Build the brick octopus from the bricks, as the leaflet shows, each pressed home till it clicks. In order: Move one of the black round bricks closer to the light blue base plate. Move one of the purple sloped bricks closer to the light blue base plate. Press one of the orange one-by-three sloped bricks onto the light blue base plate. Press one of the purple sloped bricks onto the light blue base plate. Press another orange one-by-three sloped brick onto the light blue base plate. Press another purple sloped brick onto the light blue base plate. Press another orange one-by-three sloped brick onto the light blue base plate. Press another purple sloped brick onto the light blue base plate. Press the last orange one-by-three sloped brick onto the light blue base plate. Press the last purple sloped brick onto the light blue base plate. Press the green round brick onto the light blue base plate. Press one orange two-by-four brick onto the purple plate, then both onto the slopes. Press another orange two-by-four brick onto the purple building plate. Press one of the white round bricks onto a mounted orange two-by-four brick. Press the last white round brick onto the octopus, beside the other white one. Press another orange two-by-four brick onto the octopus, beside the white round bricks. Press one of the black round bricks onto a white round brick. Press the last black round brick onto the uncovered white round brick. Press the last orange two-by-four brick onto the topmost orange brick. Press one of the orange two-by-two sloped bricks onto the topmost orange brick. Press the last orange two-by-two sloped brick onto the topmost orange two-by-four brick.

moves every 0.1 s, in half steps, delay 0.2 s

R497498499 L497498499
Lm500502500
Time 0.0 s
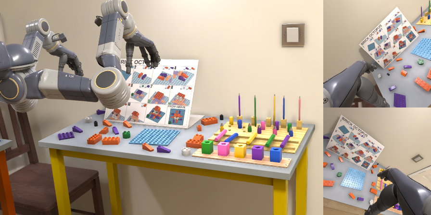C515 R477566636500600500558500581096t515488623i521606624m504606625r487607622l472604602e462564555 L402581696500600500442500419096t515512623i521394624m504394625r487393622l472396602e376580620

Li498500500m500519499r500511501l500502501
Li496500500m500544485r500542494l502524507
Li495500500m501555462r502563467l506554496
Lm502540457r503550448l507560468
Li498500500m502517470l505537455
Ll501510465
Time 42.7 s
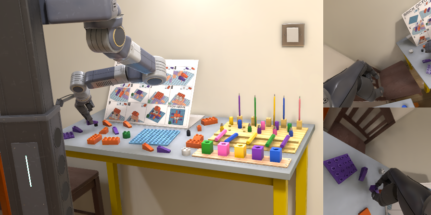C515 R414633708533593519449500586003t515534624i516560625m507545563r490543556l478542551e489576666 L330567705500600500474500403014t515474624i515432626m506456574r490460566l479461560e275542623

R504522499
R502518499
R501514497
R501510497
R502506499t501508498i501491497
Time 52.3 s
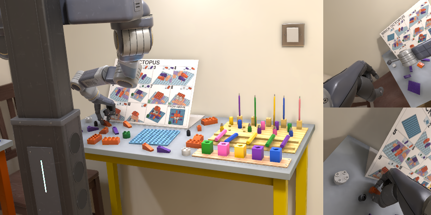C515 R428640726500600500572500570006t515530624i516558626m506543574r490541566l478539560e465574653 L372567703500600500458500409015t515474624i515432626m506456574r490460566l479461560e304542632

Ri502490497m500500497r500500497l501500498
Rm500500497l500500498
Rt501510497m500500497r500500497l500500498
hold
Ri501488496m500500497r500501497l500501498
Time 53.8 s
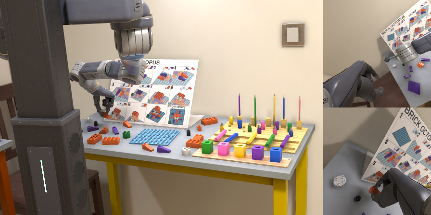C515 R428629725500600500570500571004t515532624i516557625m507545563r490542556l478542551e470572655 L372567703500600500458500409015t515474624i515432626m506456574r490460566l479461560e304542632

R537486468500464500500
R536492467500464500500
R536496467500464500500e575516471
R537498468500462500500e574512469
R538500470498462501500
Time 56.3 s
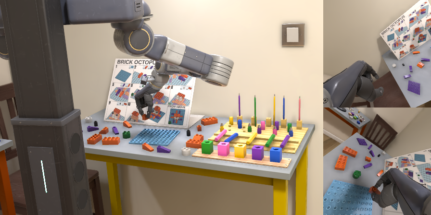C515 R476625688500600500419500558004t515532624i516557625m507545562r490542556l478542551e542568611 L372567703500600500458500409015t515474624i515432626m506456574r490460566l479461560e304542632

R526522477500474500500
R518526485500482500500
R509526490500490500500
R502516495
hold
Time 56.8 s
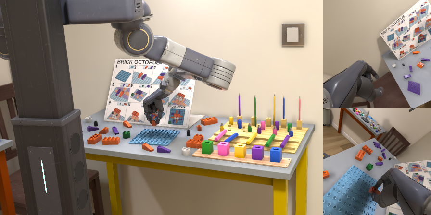C515 R484630682499600500406499535004t515532624i516557625m507545562r490542556l478542551e543570607 L372567703500600500458500409015t515474624i515432626m506456574r490460566l479461560e304542632

hold
hold
hold
R500500500
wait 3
R499504498500502500500
R499508496500504500500
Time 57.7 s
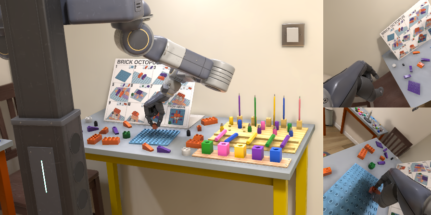C515 R484633682500600500406500533004t515532624i516557625m507545562r490542556l478542551e542572607 L372567703500600500458500409015t515474624i515432626m506456574r490460566l479461560e304542632

R500514496e500500500
R500518496
R499516498
R500510500
R499506498
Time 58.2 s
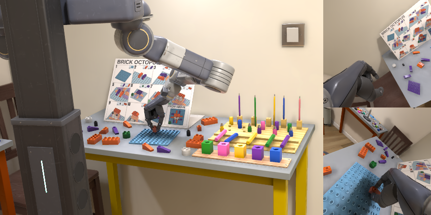C515 R484636681500600500406500535004t515532624i516557625m507545562r490542556l478542551e542572606 L372567703500600500458500409015t515474624i515432626m506456574r490460566l479461560e304542632

R499504498
R499502498500498500500
hold
hold
R502500499500504500500
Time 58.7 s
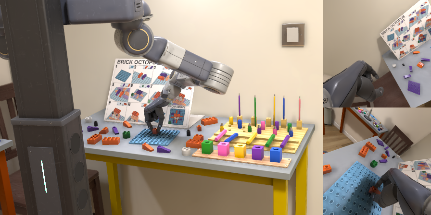C515 R484638681500600500406500534004t515532624i516557625m507545562r490542556l478542551e541573607 L372567703500600500458500409015t515474624i515432626m506456574r490460566l479461560e304542632

R503500501500506500500
R504500499
R502500495502498499500
R502500493502494499500
R498500494
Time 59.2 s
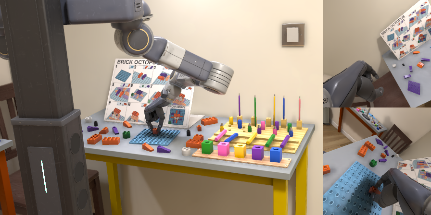C515 R484638682500600500407500536004t515532624i516557625m507545562r490542556l478542551e541573606 L372567703500600500458500409015t515474624i515432626m506456574r490460566l479461560e304542632

R497500497
R496502500500504500500
R496502501500506500500
R500502500500502500500t502511497i501490497r500501500
R502502499500498500500
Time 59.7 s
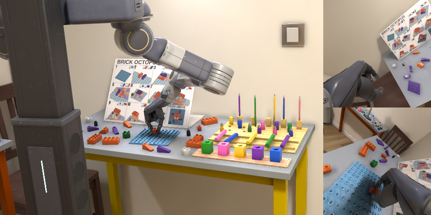C515 R484638681500600500407500536004t516532624i516557625m507545562r490542556l478542551e541574606 L372567703500600500458500409015t515474624i515432626m506456574r490460566l479461560e304542632

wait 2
Rt503520493i503481492m500500502r500500501l500500501
Rt505532486i507470484
R502508499t505536482i507466480m500500501
R502514499t505537482i507465480r500500499l501500500
R501518497t505536482i508465480m500500499l501500499
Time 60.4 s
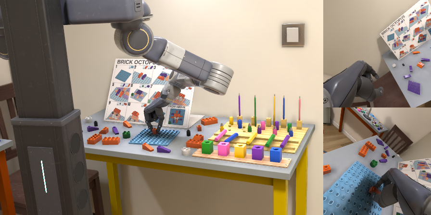C515 R484638681500600500406500535003t516533624i516557625m507545564r490543557l478542552e541574606 L372567703500600500458500409015t515474624i515432626m506456574r490460566l479461560e304542632

R501520497r500501499
R501526497t504536483i508465479
R501530497
R501528497497498499500
hold
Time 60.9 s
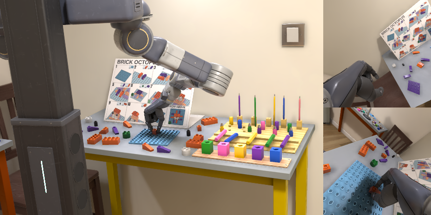C515 R484639682499600501407499536002t516533624i516556625m507545563r490543556l478542551e540575606 L372567703500600500458500409015t515474624i515432626m506456574r490460566l479461560e304542632

hold
R503516497
R503506497t502528488i505473486
R501504497t501510497i502490496
Rt500499500i500501500
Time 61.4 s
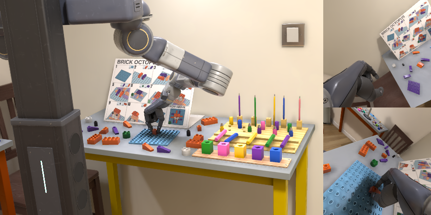C515 R484639682500600500406500535002t516533624i516556625m507545563r490543556l478542551e540574607 L372567703500600500458500409015t515474624i515432626m506456574r490460566l479461560e304542633

Rt500498500i499502500
Rt500497500i499503500
Rt500497500i499504500
Rt499496500i499508500m500500502r500498503l500498504
Rt499495501i499509501m500499507r500499503l500499503
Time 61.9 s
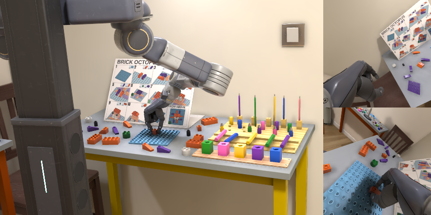C515 R484639682500600500406500535007t516530624i516558625m507545563r490543556l478542551e540575606 L372567703500600500458500409015t515474624i515432626m506456574r490460566l479461560e304542632

Ri499510501m500499505r500498506l500498505
R501498497t499495501i500503500l500500503e503492503
R503492497t499495501i500499500m500499504l500500503
R501482497t499500500r500500502
R501476497t500503500r500500502l500500502
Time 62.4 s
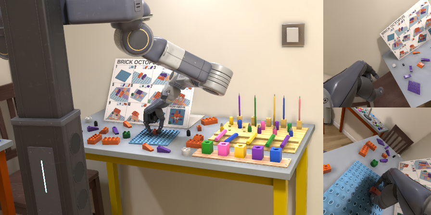C515 R484639681500600500406500535013t516528624i515568625m507543569r490541561l478540555e541574607 L372567703500600500458500409015t515474624i515432626m506456574r490460566l479461560e304542632

R501470497i500499500m499500502r500500502
R500468500m499501502r500500502l501500501
R500472500l501499501
R497478499
R490470502500504500500
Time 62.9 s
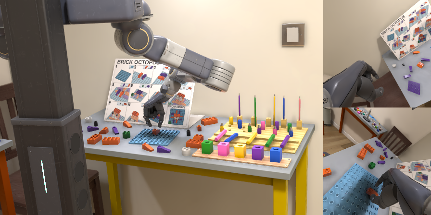C515 R484632681500600500406500535012t515527624i515567625m506542573r490541565l478540559e542571606 L372567703500600500458500409015t515474624i515432626m506456574r490460566l479461560e304542632

R477460507500506500500t500498500i500502500e507480517
R451462517500512500500e501480536
R425470527500520500500i500501500e491486553
R412482532500524500500e483492560
R408492534502526499500e472498567
